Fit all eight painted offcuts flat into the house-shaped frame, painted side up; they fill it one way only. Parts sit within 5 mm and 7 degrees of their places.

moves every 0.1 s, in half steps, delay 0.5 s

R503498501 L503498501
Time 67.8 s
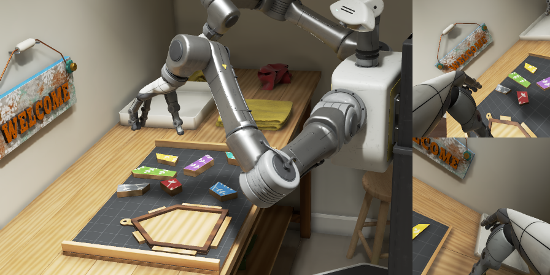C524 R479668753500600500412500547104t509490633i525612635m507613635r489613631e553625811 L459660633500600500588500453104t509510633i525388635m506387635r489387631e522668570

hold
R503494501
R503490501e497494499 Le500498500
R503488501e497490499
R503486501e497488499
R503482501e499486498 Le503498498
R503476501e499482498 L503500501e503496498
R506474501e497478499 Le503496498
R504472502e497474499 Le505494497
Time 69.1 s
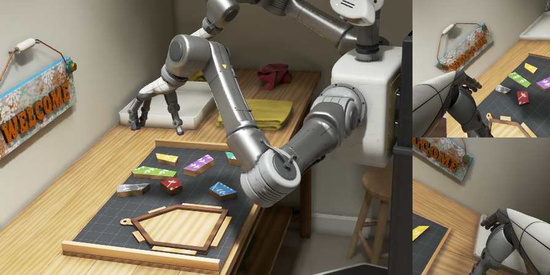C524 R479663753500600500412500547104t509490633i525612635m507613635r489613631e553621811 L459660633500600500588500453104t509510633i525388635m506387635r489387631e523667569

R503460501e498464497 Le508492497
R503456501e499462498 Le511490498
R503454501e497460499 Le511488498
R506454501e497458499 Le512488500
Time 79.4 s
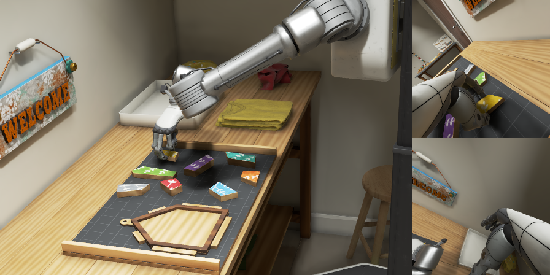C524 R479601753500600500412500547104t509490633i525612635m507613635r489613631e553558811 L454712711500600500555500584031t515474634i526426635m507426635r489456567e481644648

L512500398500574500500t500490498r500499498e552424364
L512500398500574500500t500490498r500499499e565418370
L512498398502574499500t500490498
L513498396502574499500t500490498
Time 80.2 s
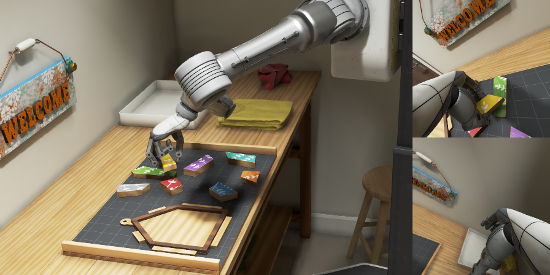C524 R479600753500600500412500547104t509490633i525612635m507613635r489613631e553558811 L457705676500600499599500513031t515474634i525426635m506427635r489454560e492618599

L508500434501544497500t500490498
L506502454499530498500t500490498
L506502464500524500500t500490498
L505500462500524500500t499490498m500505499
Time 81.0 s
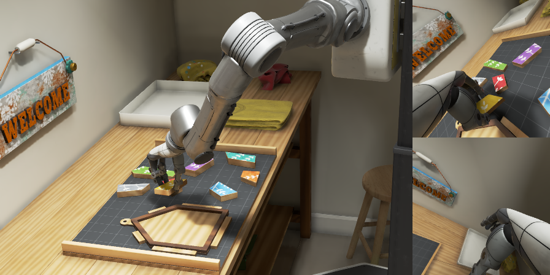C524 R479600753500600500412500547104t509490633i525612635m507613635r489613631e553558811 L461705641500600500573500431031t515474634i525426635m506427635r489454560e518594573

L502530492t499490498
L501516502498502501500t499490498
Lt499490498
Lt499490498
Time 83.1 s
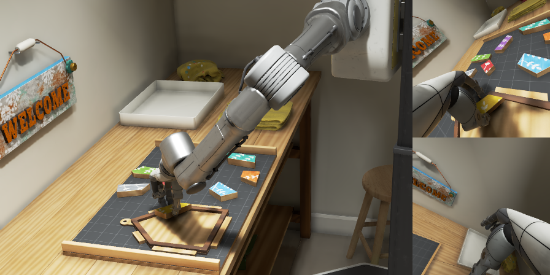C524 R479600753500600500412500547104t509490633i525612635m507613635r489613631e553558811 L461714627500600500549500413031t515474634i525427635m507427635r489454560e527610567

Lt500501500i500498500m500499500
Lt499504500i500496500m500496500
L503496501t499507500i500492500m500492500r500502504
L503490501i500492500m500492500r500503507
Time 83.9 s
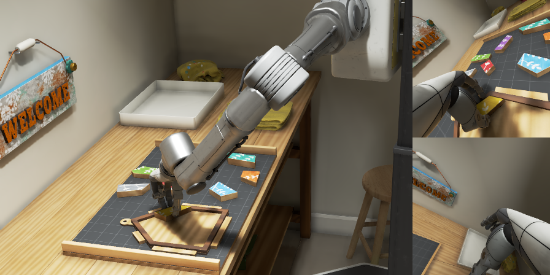C524 R479600753500600500412500547104t509490633i525612635m507613635r489613631e553558811 L461715627500600500549500413039t514478634i526422635m507423636r489454560e527610567

L548470569500524500500
L560488590500534500500r500500501e475506513
L564496599500538500500
L566498603502538499500
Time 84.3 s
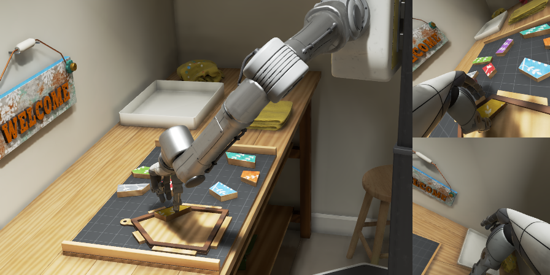C524 R479600753500600500412500547104t509490633i525612635m507613635r489613631e553558811 L462709628501600500549500413051t513483634i526416635m507416636r489457569e527606567

L567496604502538499500
L570498605502538499500
L570498605502538499500
L570498605499540498500
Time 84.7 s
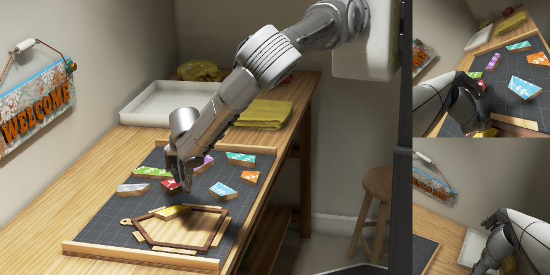C524 R479601753500600500412500547104t509490633i525612635m507613635r489613631e553558811 L472704643500600499531499405051t513483634i526416635m507416636r489457571e524600569

L570496605499540498500
L567496604499538498500
L566498603502538499500
L563500597502534499500
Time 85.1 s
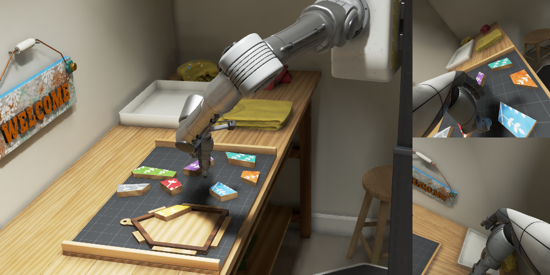C524 R479600753500600500412500547104t509490633i525612635m507613635r489613631e553558811 L484704662500600500508500400051t513483634i526416635m507416636r489457571e515605574

L555508581500526500500
L543520561500518500500
L526530534500510500500
L512530511
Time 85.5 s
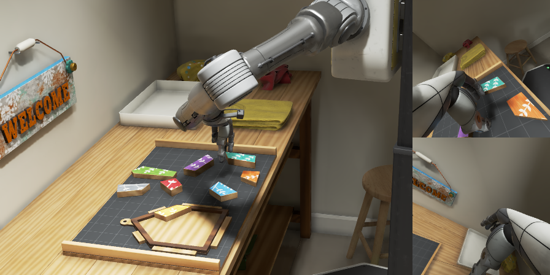C524 R479600753500600500412500547104t509490633i525612635m507613635r489613631e553558811 L500704686500600499476499403051t513483634i526416635m507416636r489457571e503616585

L505518504
hold
L503498501
hold
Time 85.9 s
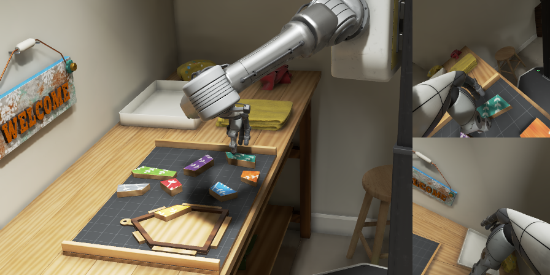C524 R479601753500600500412500547104t509490633i525612635m507613635r489613631e553558811 L510707702500600500459500409051t513483634i526416635m507416636r489457571e494628599

hold
hold
L502506499
L502512499
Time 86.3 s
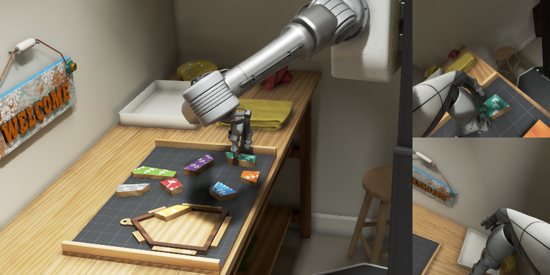C524 R479600753500600500412500547104t509490633i525612635m507613635r489613631e553558811 L511711702500600500459500409051t513483634i526416635m507416636r489457571e493632601

L503516501
L504516502
L502514503
L501512502
hold
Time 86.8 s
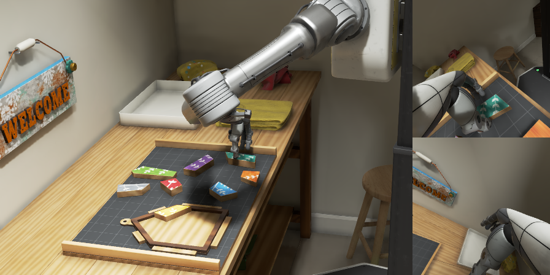C524 R479600753500600500412500547104t509490633i525612635m507613635r489613631e553558811 L511711702500600500459500409051t513483634i526416635m507416636r489457571e494632601

hold
hold
Lt501496500i500503500m500504500
L503500501t501495500i500505500m500506500
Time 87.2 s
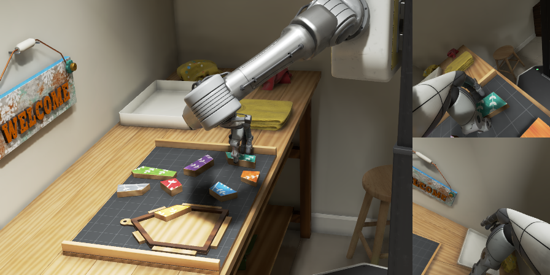C524 R479600753500600500412500547104t509490633i525612635m507613635r489613631e553558811 L511715702500600500459500409051t513483634i526416635m507416636r489457571e494634602

Lt501495500i500505500m500506500
Lt501496500i500505500m500506500
Lt501496500i500505500m500506500
Lt500501500i500505500m500501499
Lt500499500i500501500m500502499
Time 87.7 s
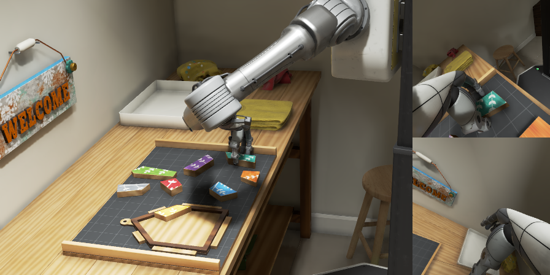C524 R479600753500600500412500547104t509490633i525612635m507613635r489613631e553558811 L510716702500600500459500409049t513482634i526416635m507417636r489457571e494635602

Lt500494499i500501500m500503499r500500499
Lt501489498i500502499m500505499r500500497
Lt501487498i499504499m500506499
L503488501t501488498i499505499m500506498r500500497
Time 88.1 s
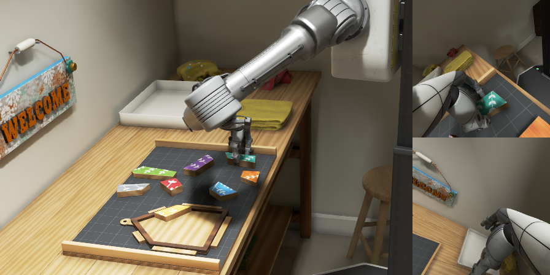C524 R479600753500600500412500547104t509490633i525612635m507613635r489613631e553558811 L510716702500600500459500409039t514478634i526422635m507423636r489457571e494635602

L503472501t501488498m500507498r500500497
L500452496500506500500t501489498r500500497
L496436486500512500500t501489498r500499497
L487444464500528500500t501489498r500499497
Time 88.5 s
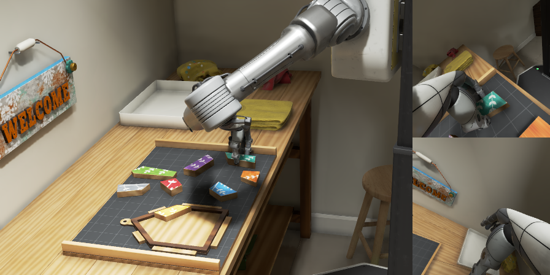C524 R479600753500600500412500547104t509490633i525612635m507613635r489613631e553558811 L510716702500600500459500409038t514478634i526424636m507424635r489457571e494635602

L470470434500548500500t501488498r500499497
L457490412500562500500t501488498r500499497
L454496404500570500500t501488498
L456498403500574500500t501488498r500499498
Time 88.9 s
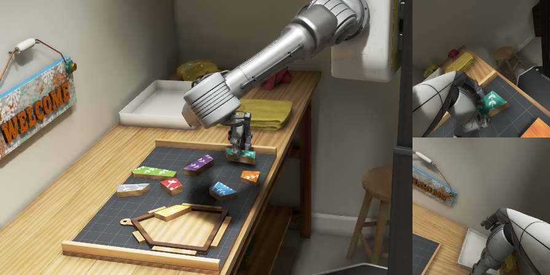C524 R479601753500600500412500547104t509490633i525612635m507613635r489613631e553558811 L510711702500600500458500409036t514477634i525424635m507424636r489457566e494632601

L456500403499574498500t501489498r500498499
L454500404497574499500t501489498
L453500402496574500500t501489498
L453500402497574502500t501488498
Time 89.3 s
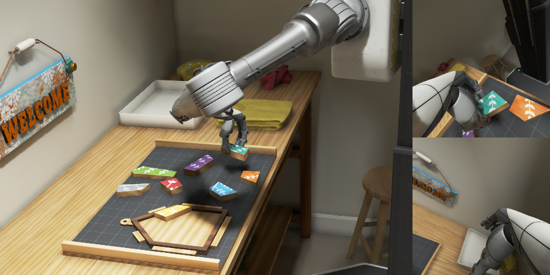C524 R479600753500600500412500547104t509490633i525612635m507613635r489613631e553558811 L504703689499600500432500427036t514477634i525424635m507424636r489455562e496624595

L455500401498574501500t501488498
L455498401497574499500t501488498
L455498401496574500500t501489498
L454498404497572502500t500489498
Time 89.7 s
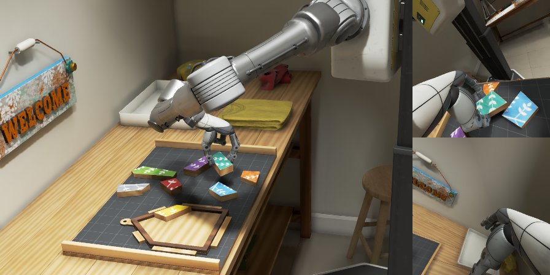C524 R479601753500600500412500547104t509490633i525612635m507613635r489613631e553558811 L495703671500600502406501465036t514477634i525424635m507424636r489454560e496620593

L458500406497570502500t500489498
L462504416497560502500t500488498
L466510427497544502500t500488498
L476520447497528502500t500488498
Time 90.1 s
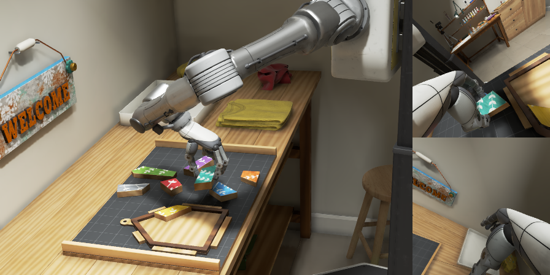C524 R479600753500600500412500547104t509490633i525612635m507613635r489613631e553558811 L484703648501600502403500525036t514477634i525424635m507424636r489453560e496615592

L488528470498514501500t500489498
L498526489t500489498
Lt500488498
L503502501t500488498
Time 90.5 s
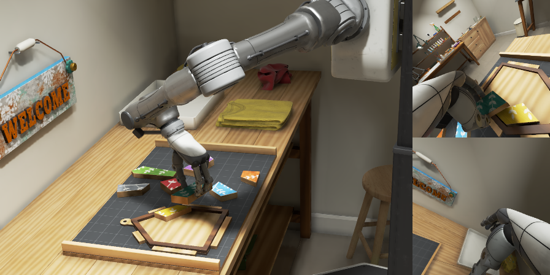C524 R479600753500600500412500547104t509490633i525612635m507613635r489613631e553558811 L475704629501600501426500568036t514477634i525424635m507424636r489453560e497610590

Lt500488498
Lt500488498
Lt500488498
Lt500488498
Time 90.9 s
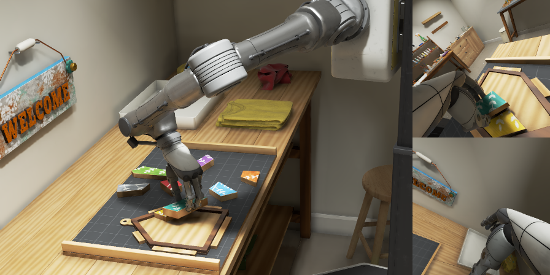C524 R479600753500600500412500547104t509490633i525612635m507613635r489613631e553558811 L471709621501600501436500577036t514477634i525424635m507424636r489453560e498610589

L503498501498502501500t500488498
L506502501t500488498
L507506500501502502500t500488498
L504508500t500488498
L503506501t500488498
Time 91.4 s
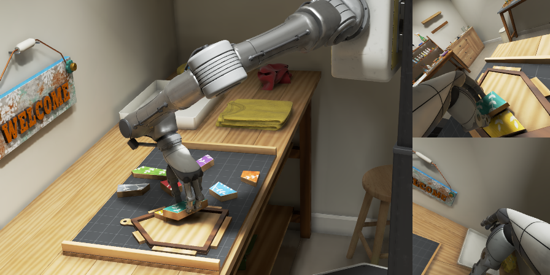C524 R479600753500600500412500547104t509490633i525612635m507613635r489613631e553558811 L471709621500600500436500577036t514477634i525424635m507424636r489453560e498611589

L501504502t500488498
L501502502t500488498
L501500502t500488498
L501500502t500488498
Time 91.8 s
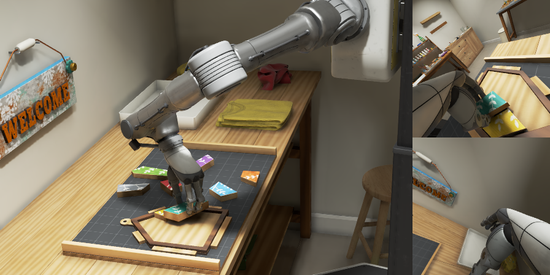C524 R479601753500600500412500547104t509490633i525612635m507613635r489613631e553558811 L471711621500600500437500577036t514477634i525424635m507424636r489453560e498611589

L500500504t500488498
L500498504t500488498
Lt500488498
Lt500488498
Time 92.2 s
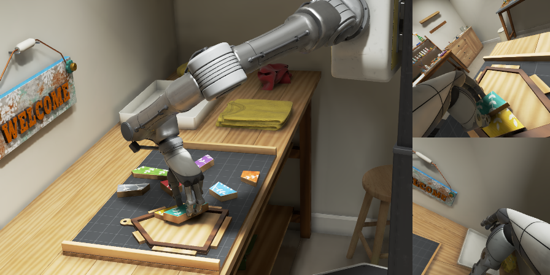C524 R479600753500600500412500547104t509490633i525612635m507613635r489613631e553558811 L471712621500600500437499577036t514477634i525424635m507424636r489453560e498612590

Lt500488498
Lt500488498
L503498501t500494499i500503499m500503499
L503500501t500500499i500501500m500501500
